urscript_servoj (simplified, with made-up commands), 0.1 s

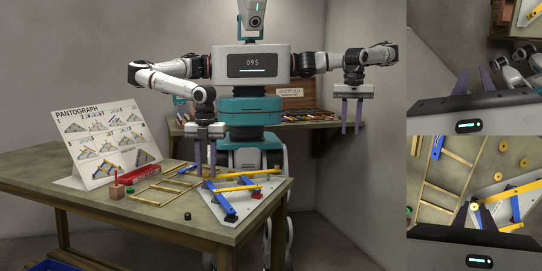R joints 87 40 -100 97 -94 78 -110, 476 -189 61, 1 1 -100, 22 98 1, 34. L joints 117 76 -114 125 -83 89 29, 351 328 168, 0 0 -100, -32 -95 0, 31. Torso joints 321. Base. Camera 1601 -176 435, -98 -2 -22, -1 100 -2
right: servoj([1.5209, 0.7053, -1.7428, 1.6925, -1.6347, 1.3612, -1.9254])
right: rq_move(187)
left: servoj([2.0466, 1.3305, -1.9843, 2.1898, -1.4510, 1.5471, 0.5105])
left: rq_move(193)
set_torso([0.321])
set_base([0.000, 0.000, 0.0000])

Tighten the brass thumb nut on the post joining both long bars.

right: servoj([1.5204, 0.7057, -1.7421, 1.6930, -1.6352, 1.3616, -1.9165])
right: rq_move(254)
set_base([0.000, 0.000, 0.0001])
